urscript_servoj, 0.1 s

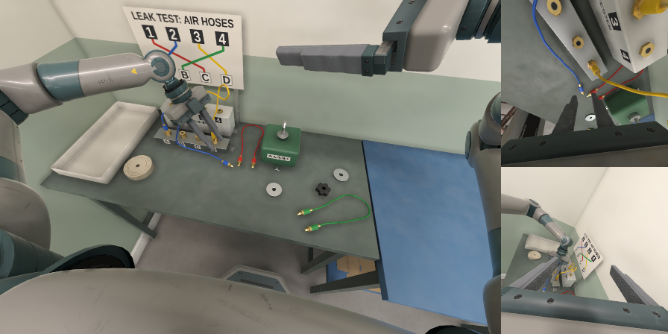R joints 76 26 -26 143 -110 87 19, 472 -4 1295, 51 81 -29, 83 -38 41, 128. L joints 84 58 -89 111 -73 70 110, 535 223 920, -8 -45 -89, 89 -44 14, 34. Torso joints 682. Camera 126 16 1397, 56 12 -82, 20 -98 0
servoj([1.3205, 0.4471, -0.4598, 2.4924, -1.9130, 1.5260, 0.3244]) # right
rq_move(0) # right
servoj([1.4620, 1.0131, -1.5508, 1.9324, -1.2827, 1.2135, 1.9242]) # left
rq_move(187) # left
set_torso([0.682])

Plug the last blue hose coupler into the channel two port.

servoj([1.4337, 0.9714, -1.5750, 1.8777, -1.2343, 1.2289, 2.0133]) # left
